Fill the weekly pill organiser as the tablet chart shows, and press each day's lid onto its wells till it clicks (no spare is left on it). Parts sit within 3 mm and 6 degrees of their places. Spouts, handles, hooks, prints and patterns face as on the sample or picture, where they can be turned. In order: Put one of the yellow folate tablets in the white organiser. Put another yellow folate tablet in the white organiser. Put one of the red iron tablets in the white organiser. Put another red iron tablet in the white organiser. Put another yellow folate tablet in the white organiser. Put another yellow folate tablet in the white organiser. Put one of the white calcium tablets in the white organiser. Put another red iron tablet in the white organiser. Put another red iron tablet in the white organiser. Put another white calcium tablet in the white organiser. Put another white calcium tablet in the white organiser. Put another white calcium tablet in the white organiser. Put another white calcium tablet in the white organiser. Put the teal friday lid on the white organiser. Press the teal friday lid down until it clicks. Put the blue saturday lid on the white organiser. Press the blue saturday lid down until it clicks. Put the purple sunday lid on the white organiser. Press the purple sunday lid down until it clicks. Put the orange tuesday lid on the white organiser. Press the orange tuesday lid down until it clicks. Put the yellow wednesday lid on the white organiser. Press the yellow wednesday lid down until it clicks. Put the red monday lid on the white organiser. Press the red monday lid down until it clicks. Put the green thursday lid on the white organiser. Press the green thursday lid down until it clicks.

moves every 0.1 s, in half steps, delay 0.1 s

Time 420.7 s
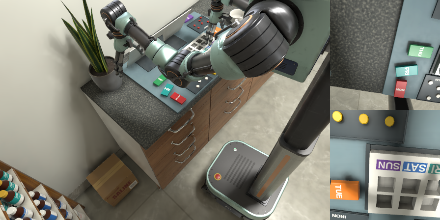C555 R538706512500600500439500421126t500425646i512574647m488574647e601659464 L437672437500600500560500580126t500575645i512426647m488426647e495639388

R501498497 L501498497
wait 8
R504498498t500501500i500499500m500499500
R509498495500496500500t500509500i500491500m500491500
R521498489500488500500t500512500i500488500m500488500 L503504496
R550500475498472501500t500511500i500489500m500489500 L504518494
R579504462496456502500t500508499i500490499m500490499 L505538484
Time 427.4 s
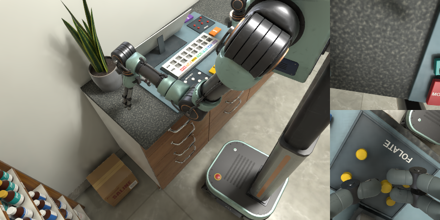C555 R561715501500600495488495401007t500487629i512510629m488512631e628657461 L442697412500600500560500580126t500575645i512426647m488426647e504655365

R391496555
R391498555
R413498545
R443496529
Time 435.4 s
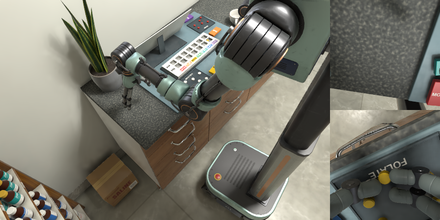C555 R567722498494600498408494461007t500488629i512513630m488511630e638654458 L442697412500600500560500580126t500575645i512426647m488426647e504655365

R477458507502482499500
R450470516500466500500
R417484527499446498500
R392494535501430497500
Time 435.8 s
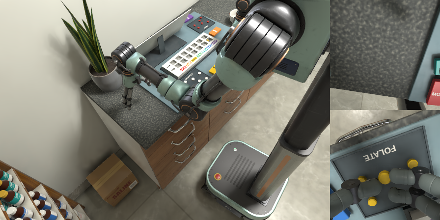C555 R562715500495600498414494450007t500488629i512513630m488511630e633655460 L442697412500600500560500580126t500575645i512426647m488426647e504655365

R374496539502418499500
R371496541502412499500t500502499
R377496540502414499500
R382496538501418502500
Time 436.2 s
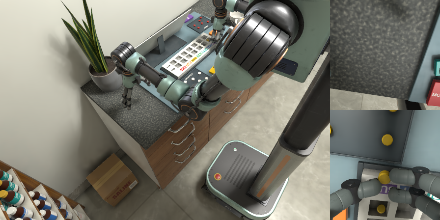C555 R538714508498600496453495412007t500488629i512513630m488511630e602660462 L442697412500600500560500580126t500575645i512426647m488426647e504655365

R404500531499432503500
R430506522501450502500i500497500
R462516513501472502500
R484520504501488502500
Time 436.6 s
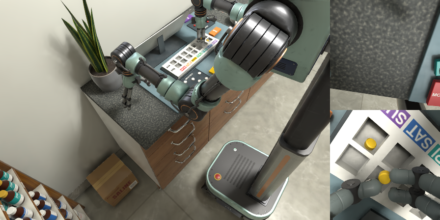C555 R517715515500600494500494400007t500488629i512513630m488511630e579654467 L442697412500600500560500580126t500575645i512426647m488426647e504655365

R500518500
R502510499
hold
hold
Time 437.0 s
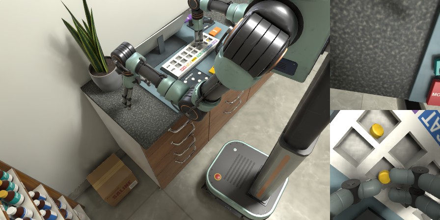C555 R515719515500600495505495400007t500488629i512513631m488511630e577653468 L442697411500600500560500580126t500575645i512426647m488426647e504655364

hold
R502498499500498500500i500498499
R504498498500496500500t500500499i500499500
Rt500498500i500502500m500502500
Rt500499500i500501500m500501500
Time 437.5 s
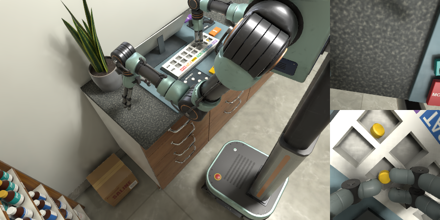C555 R515719516500600495506495400007t500488629i512513631m488511630e577653468 L442697412500600500560500580126t500575645i512426647m488426647e504655364

R501494497t500498500i500502500m500502500
R502486499t500497500i500503500m500503500
R510476502m500503500
R524472508502500499500i500501499
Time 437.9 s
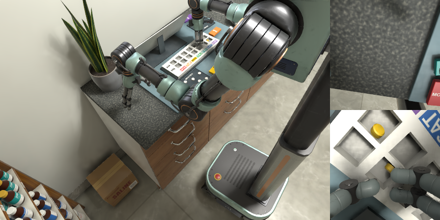C555 R515718515500600495507495400011t500485629i512515631m488513630e577653468 L442697412500600500560500580126t500575645i512426647m488426647e504655364

R553478520504500500500
R580488533504500500500m500501500
R598494542505500502500
R598496542504500500500
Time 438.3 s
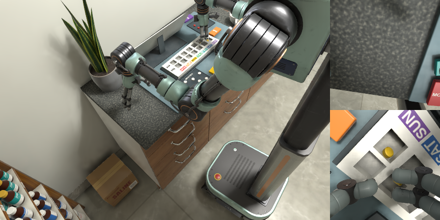C555 R527714521500600498507498400014t500484629i512515630m488515630e590655471 L442697411500600500560500580126t500575645i512426647m488426647e504655364

R571498529504500500500
R540498518
R516498505
hold
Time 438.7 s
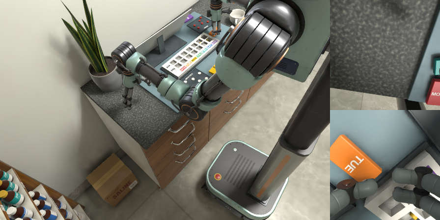C555 R540714527500600500507500400015t500483629i512515630m488515630e599655474 L442697412500600500560500580126t500575645i512426647m488426647e504655365

hold
hold
B500500501
B499498507
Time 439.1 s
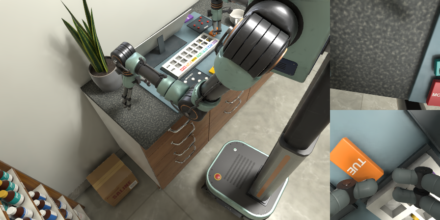C555 R540713527500600500507500400015t500483629i512515630m488515630e600655474 L442697412500600500560500580126t500575645i512426647m488426647e504655365

B497496520
B495493535
B493490549
B491487560
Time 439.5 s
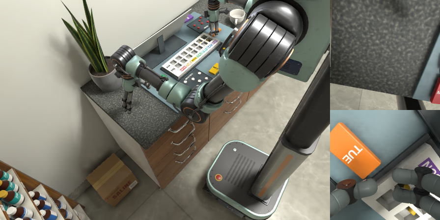C555 R534714525500600500512500401015t500483629i512515630m488515630e597655475 L442697405500600500556500583126t500575645i512426647m488426647e507655361

B490485568
B490484575
B490483577
B489483577
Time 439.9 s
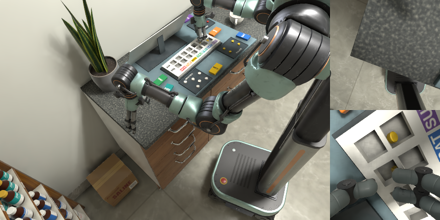C555 R514713516500600500530500405015t500483629i512515630m488515630e585655479 L447697380500600500540500592126t500575645i512426647m488426647e518655350

B489484575
B491486567
B492487560
B493490548
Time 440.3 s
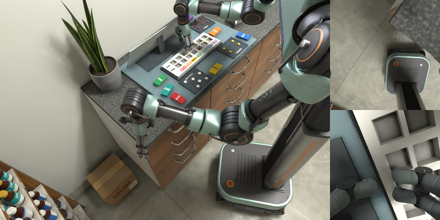C555 R495713501500600500550500413015t500483629i512515630m488515630e572655480 L457697355500600500519500598126t500575645i512426647m488426647e534655340

B495493535
B497496520
hold
hold
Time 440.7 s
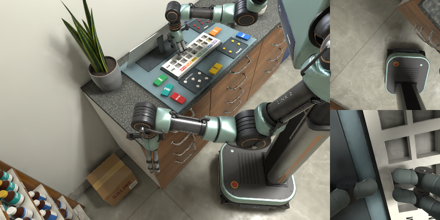C555 R486713493500600500559500419015t500483629i512515630m488515630e565655480 L465697343500600500508500600126t500575645i512426647m488426647e542655336

hold
hold
hold
R509498504
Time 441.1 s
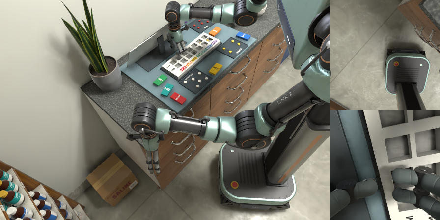C555 R486714493500600500559500419015t500483629i512515630m488515630e565655480 L464697343500600500509500600126t500575645i512426647m488426647e542655336

R519498511501502502500
R544496529505508504500
R569496548506512508500
R592496565507514510500
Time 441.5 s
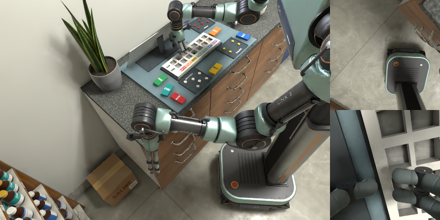C555 R490713495499600501557502418015t500483629i512515630m488515630e570655483 L464697343500600500509500600126t500575645i512426647m488426647e542655336

R602496576505516511500
R597496585502516508500
R587496591500516504500
R576496596499518503500
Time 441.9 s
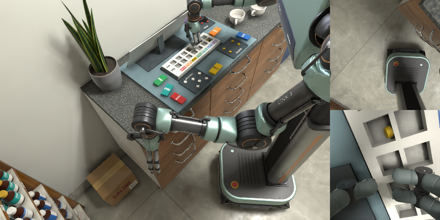C555 R511713513492600506546509412015t500483629i512515630m488515630e596641508 L465697343500600500509500600126t500575645i512426647m488426647e542655336

R570498601497518499500
R559498607494518496500
R553498617491518496500
R543498620489516492500
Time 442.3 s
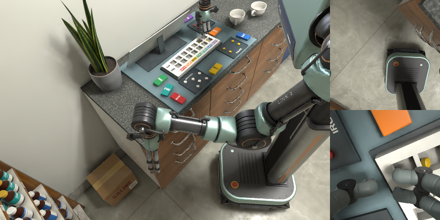C555 R523713532493600504536507407015t500483629i512515630m488515630e601625520 L464697343500600500509500600126t500575645i512426647m488426647e542655336

R535500621488516490500
R526504599491514491500
R520510575494510492500
R511518539495506496500
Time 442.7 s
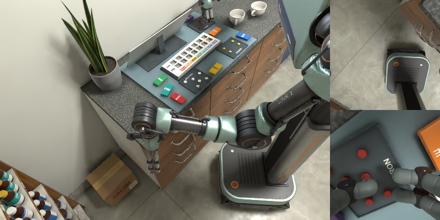C555 R530714556499600497525497403015t500483629i512515630m488515630e595622522 L465697343500600500509500600126t500575645i512426647m488426647e542655336

R505522515
R505518502
R504508498502500499500
hold
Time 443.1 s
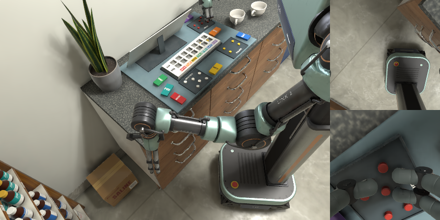C555 R532718562501600494522494403015t500483629i512515630m488515630e589628519 L464697343500600500509500600126t500575645i512426647m488426647e542655336

hold
hold
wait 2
R502496495
hold
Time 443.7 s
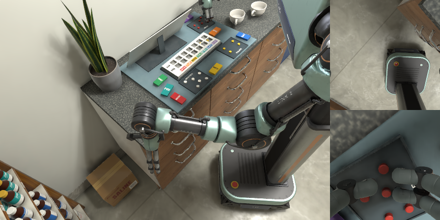C555 R532718562501600495522495403015t500483629i512515630m488515630e588628519 L464697343500600500509500600126t500575645i512426647m488426647e542655336

R503496496
hold
hold
R502502499
R504508498
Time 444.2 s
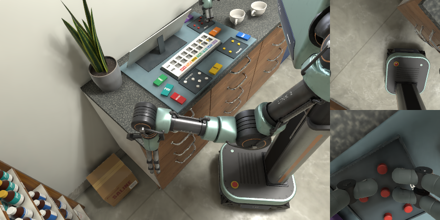C555 R532718562501600495522495403015t500483629i512515630m488515630e589628519 L464697343500600500509500600126t500575645i512426647m488426647e542655336

R504518498
R504524500
R502520499
R501512497t500504500i500496500m500496500
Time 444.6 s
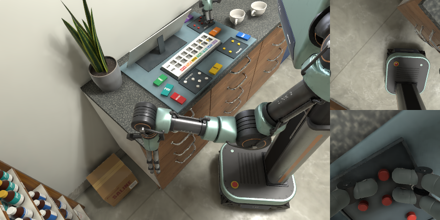C555 R532723562501600495522494403015t500483629i512515630m488515630e586630518 L464697343500600500509500600126t500575645i512426647m488426647e542655336

Rt500505500i500495500
Rm500496500
R504498498t500500499i500499500m500499500
Rt500501499i500499499m500499500
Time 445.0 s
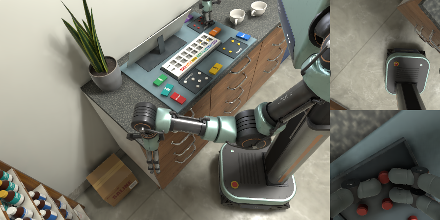C555 R532724562501600495522495403007t500487630i512512631m488511630e585632517 L464697343500600500509500600126t500575645i512426647m488426647e542655336

hold
R501496497t500502499i500498499
R501490497t500502499m500499499
R504482498
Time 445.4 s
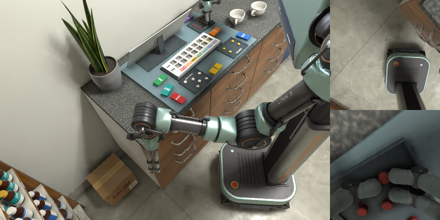C555 R532723562501600495522495403007t500487629i512512630m488511630e585631517 L464697343500600500509500600126t500575645i512426647m488426647e542655336

R504466498
R501452493500496500500m500499500
R496456471500490500500
R493468443500480500500
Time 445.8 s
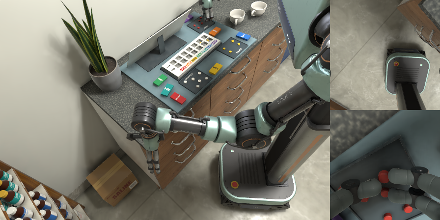C555 R532717561501600495524495403006t500488629i512512630m488510629e589628519 L464697343500600500509500600126t500575645i512426647m488426647e542655336

R488484410500468500500t500502499
R483492383500458500500
R479498367500452500500
R478498365500452500500
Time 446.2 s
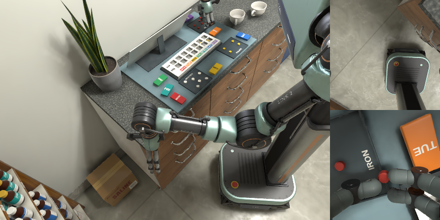C555 R528714542502600496547495412006t500488629i512512630m488510629e596625521 L464697343500600500509500600126t500575645i512426647m488426647e542655336

R478498368498452501500
R479498371497452499500
R484496394499460498500
R487496421500472500500
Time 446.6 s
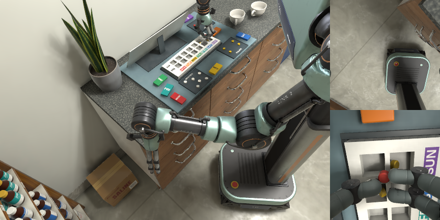C555 R524714516504600497573495432006t500488629i512512630m488510629e599634513 L464697343500600500509500600126t500575645i512426647m488426647e542655336

R493500456500484500500
R500502482
R503504496
R502506499498500501500
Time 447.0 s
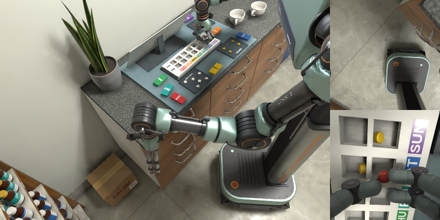C555 R522715508505600498580495440006t500488629i512512630m488510629e598642507 L464697343500600500509500600126t500575645i512426647m488426647e542655336

R502506499
hold
hold
hold
R502502499
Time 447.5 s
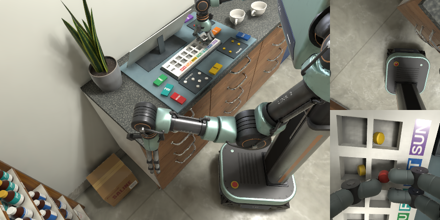C555 R522716508504600497580495440006t500488629i512512630m488510629e598642506 L464697343500600500509500600126t500575645i512426647m488426647e542655336

R502506499
R501510497
R501512497
R501510497
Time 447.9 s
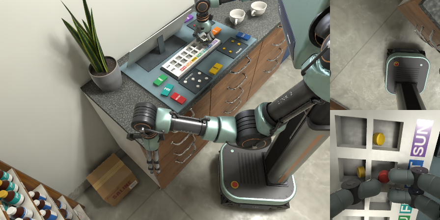C555 R522717508504600497580494440006t500488629i512512630m488510629e598643505 L464697343500600500509500600126t500575645i512426647m488426647e542655336

hold
hold
hold
R504498498500498500500t500501500i500499500
R504498498500496500500t500499500i500501500m500501500
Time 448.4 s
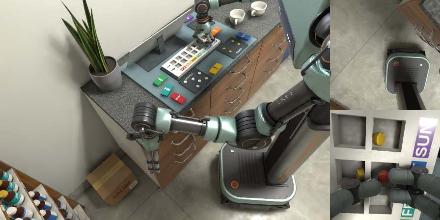C555 R522719508504600497580495440006t500488629i512512630m488510629e598644504 L464697343500600500509500600126t500575645i512426647m488426647e542655336

R502498499t500497500i500502500m500503500
Rt500499500i500501500m500501500
R502494499t500497500i500503500m500504500
R504488498m500504501
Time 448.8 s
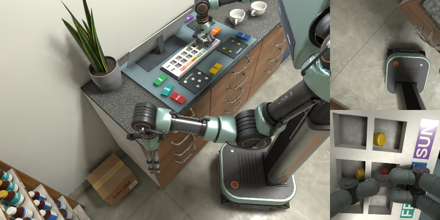C555 R522719508504600497581494441009t500486629i512513630m488511629e598644504 L464697343500600500509500600126t500575645i512426647m488426647e542655336

R507478505500502500500
R511472517500508500500
R517478547500518500500
R523488576500528500500
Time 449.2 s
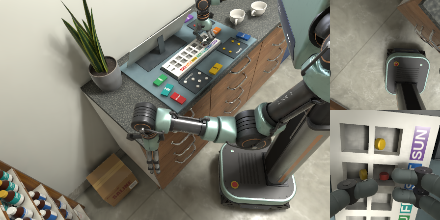C555 R523715510504600497579495438014t500484629i512515630m488515630e599640508 L464697343500600500509500600126t500575645i512426647m488426647e542655336

R518494605500538500500
R506496618501542502500
R490496622501544502500
R480496616502544499500
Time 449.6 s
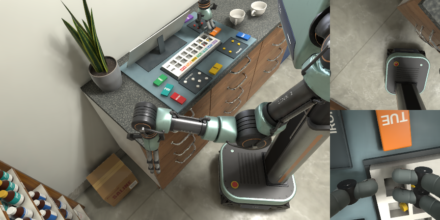C555 R526714533503600496559495420014t500484629i512515630m488515630e598629518 L465697343500600500509500600126t500575645i512426647m488426647e542655336

R474500590502536499500
R475506562503524501500
R484514531501512502500
R496518509
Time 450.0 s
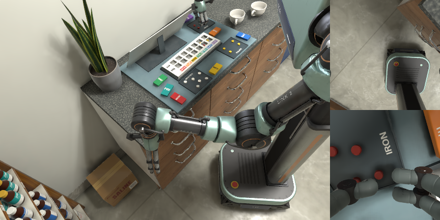C555 R521715550502600495540495408014t500484629i512515630m488515630e587631517 L464697343500600500509500600126t500575645i512426647m488426647e542655336

R500514500
R502506499502500499500
R501500497
hold
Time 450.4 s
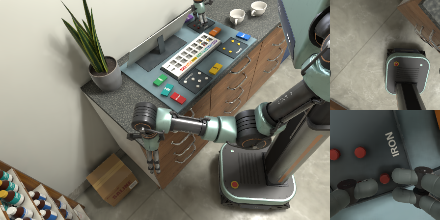C555 R520718551502600495539495408014t500484629i512515630m488515630e584634515 L465697343500600500509500600126t500575645i512426647m488426647e542655336

hold
hold
R503502496
R503506496
R503516496
